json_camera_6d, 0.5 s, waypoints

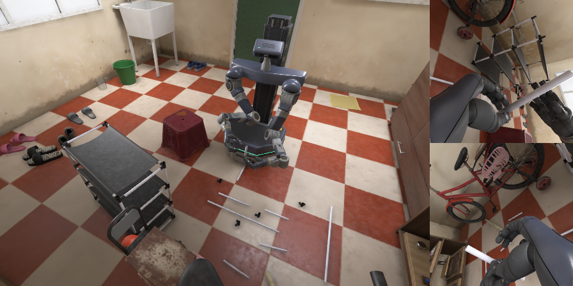R 147 22 1323, 79 53 -32, -61 74 -28, 32, tips 15 23 124, 24 70 125, 6 70 125, -10 40 66, -21 39 60. L 203 89 1376, -79 -52 34, 61 -74 29, 7, tips 15 -34 125, 24 -56 125, 6 -57 125, -10 -43 56, -22 -41 51. Base. Camera 1392, 1 -74 -67
{"right": {"position": [0.147, 0.022, 1.323], "rotation": [-0.085, -0.416, -0.905, -0.610, 0.740, -0.283], "gripper": 0.032, "thumb": [0.015, 0.023, 0.124], "index": [0.024, 0.070, 0.125], "middle": [0.006, 0.070, 0.125], "ring": [-0.010, 0.040, 0.066], "little": [-0.021, 0.039, 0.060]}, "left": {"position": [0.203, 0.089, 1.376], "rotation": [-0.100, -0.432, -0.896, 0.610, -0.738, 0.288], "gripper": 0.007, "thumb": [0.015, -0.034, 0.125], "index": [0.024, -0.056, 0.125], "middle": [0.006, -0.057, 0.125], "ring": [-0.010, -0.043, 0.056], "little": [-0.022, -0.041, 0.051]}, "base": [0.000, 0.000, 0.000]}

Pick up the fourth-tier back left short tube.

{"right": {"position": [0.149, 0.022, 1.321], "rotation": [-0.092, -0.426, -0.900, -0.611, 0.738, -0.287], "gripper": 0.032, "thumb": [0.015, 0.024, 0.124], "index": [0.023, 0.070, 0.125], "middle": [0.006, 0.070, 0.125], "ring": [-0.010, 0.040, 0.066], "little": [-0.021, 0.040, 0.059]}, "left": {"position": [0.202, 0.088, 1.374], "rotation": [-0.093, -0.426, -0.900, 0.607, -0.741, 0.288], "gripper": 0.000, "thumb": [0.017, -0.046, 0.122], "index": [0.022, -0.049, 0.123], "middle": [0.006, -0.052, 0.123], "ring": [-0.010, -0.043, 0.055], "little": [-0.021, -0.041, 0.051]}, "base": [0.000, 0.000, 0.000]}
